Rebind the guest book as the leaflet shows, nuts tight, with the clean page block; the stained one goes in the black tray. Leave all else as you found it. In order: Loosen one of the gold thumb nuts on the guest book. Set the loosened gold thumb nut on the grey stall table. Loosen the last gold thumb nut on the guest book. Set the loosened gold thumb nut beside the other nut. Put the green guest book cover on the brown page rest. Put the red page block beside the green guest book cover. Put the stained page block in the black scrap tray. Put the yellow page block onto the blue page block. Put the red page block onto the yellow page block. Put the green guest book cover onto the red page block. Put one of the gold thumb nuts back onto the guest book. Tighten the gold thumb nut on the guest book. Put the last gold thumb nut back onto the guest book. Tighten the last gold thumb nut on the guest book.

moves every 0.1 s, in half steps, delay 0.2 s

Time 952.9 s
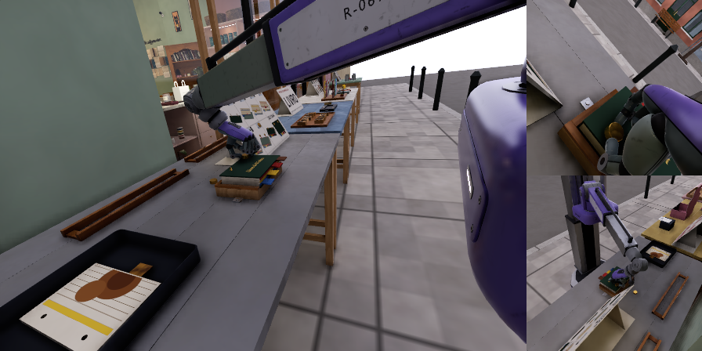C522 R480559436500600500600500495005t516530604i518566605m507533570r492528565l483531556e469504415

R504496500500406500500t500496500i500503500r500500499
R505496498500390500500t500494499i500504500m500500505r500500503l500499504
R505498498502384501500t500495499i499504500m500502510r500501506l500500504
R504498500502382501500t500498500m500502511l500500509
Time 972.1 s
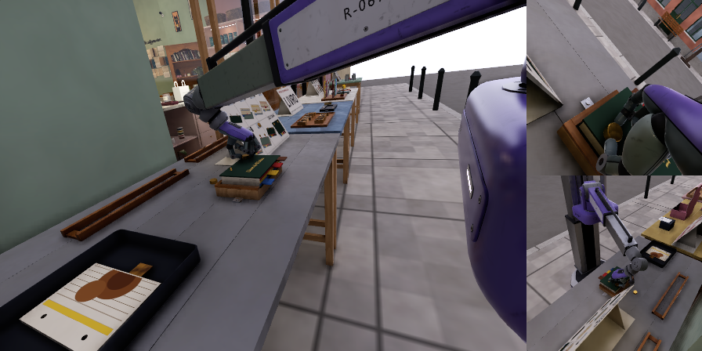C522 R480559436500600500600500504006t518529605i518566605m507533570r492529565l483531557e470504411

R503496499502384501500t498494500i499505500m500501506r500500503l500500502
R502496501502382501500t499495499m500502509l500500508
R504496502501382503500t500498499m500502509r499502509l500499508
R504498502501386503500t501501500m499502508l500500506
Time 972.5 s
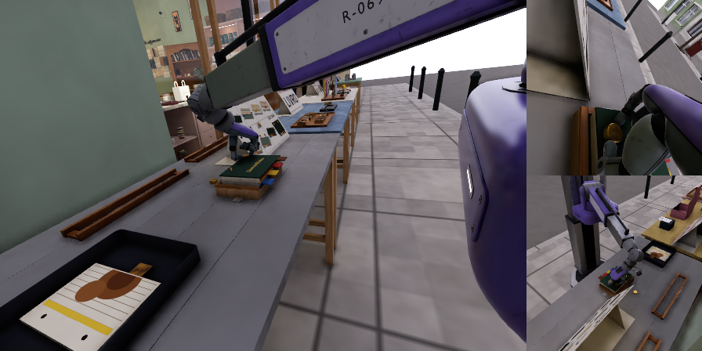C522 R481559436501600499566501576013t517524605i517570606m507533573r492529566l483531558e484503394

R504498502503386503500t500501500m499502507r499501506
R502498501503394503500m500501503r500501503l500501502
R502496501501402503500m500501503r500501503l500501502
R501496503500408504500m500501502l500501506
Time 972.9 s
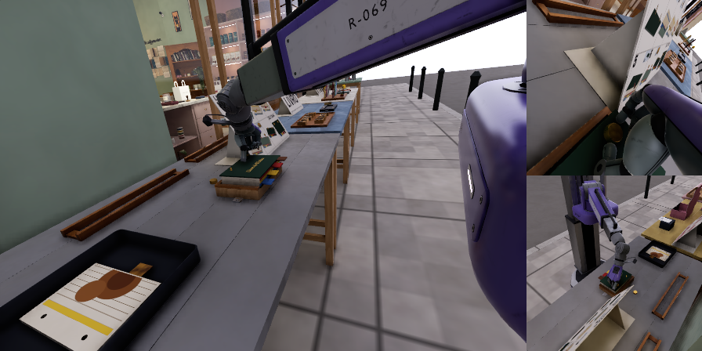C522 R481559436501600499487501599015t517524604i517572606m506535583r491530575l483531565e505503391

R500496504500410504500r500500502
R500498504500408504500m500500502
R499498502499396502500
R497496501499390502500
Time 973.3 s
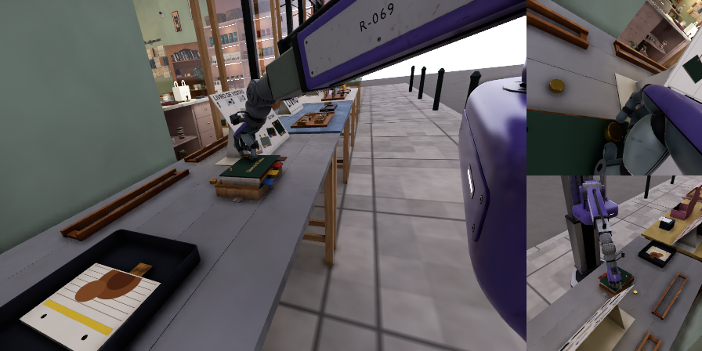C522 R481559437502600500427501568015t517524604i517572606m506536585r492531578l482532570e516503401

R497496503498386504500m500500501
R497498501497384503500
R497498501497384501500
R498496499497384501500
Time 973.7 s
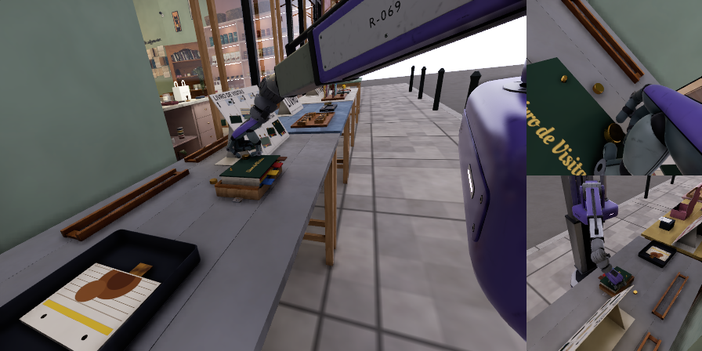C522 R480559437501600501400501494015t517524604i517572606m506536586r492531579l482532570e517503422

R498496499496382500500
R497498497496392498500
R498498499496432498500
hold
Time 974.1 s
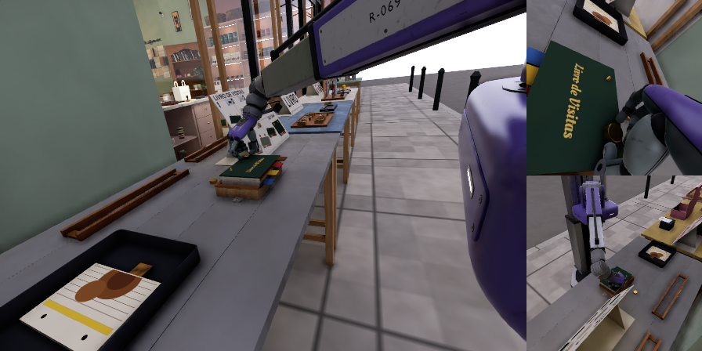C522 R480559437500600501439501420015t517524604i517572606m506536587r492531579l482532570e503504439

R501496498498496499500
hold
Rt500502500i500498500
R501500498t501505500i501494500
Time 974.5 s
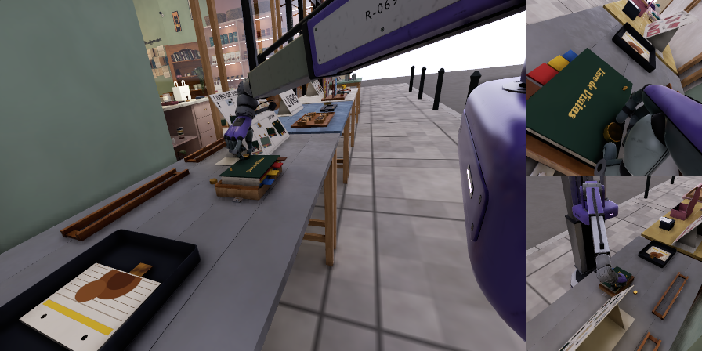C522 R480559437500600500456500410015t517524604i517572606m506536587r492531579l482532570e500504441

R501502498500502500500
R503502499500504500500i501495499
R503500499500506500500t500501500i501495499
R501498498500508500500t499499499i500497498r500500499l500501500
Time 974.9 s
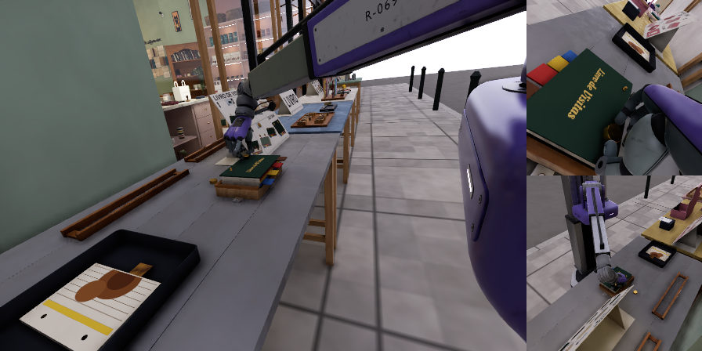C522 R479559436500600500455500410009t518528604i518567606m506536587r492531579l482532570e500504441

R500498500500518500500t500507496i501491495m500499497r500499496l500500498
R502500501502552501500t502514493i503485491m500498496l501499496
R504498502502586501500t502517493i503483490m500498496r500499496
R504498500500606500500t502518492i503482489m500498496r500499496l502499496
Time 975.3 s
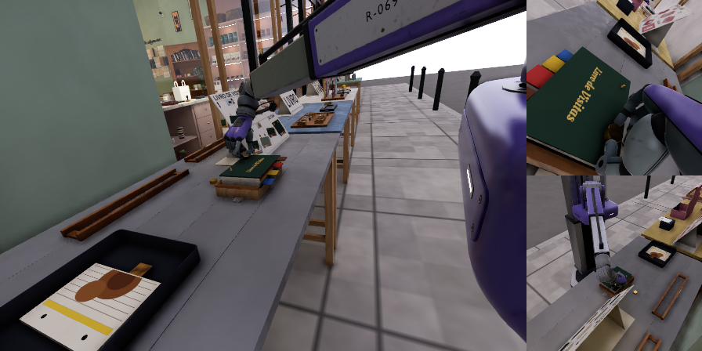C522 R479560437501600500445500416006t517529603i518564604m506535585r492531577l482532569e504504439

R505498498499608502500t503519491i502482489m500498496r500499496l502500496
R503498497501608503500i499482489m500499496r500499496l501500496
R503500497502610501500m500499496r500499496l501499496
R503500497502608501500m500499496r500499496l500499496
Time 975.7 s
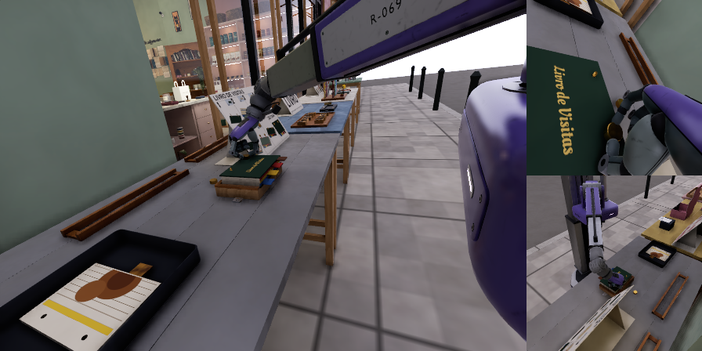C522 R480559437501600499403501478003t517530604i519564604m507533580r492530573l484531564e517504422

R503500497504608502500i504481488m500499496r500499496
R503500497504602502500m500499496r500499496
R502500496504596502500m500500496r500499496l500501498
R501498498504566502500
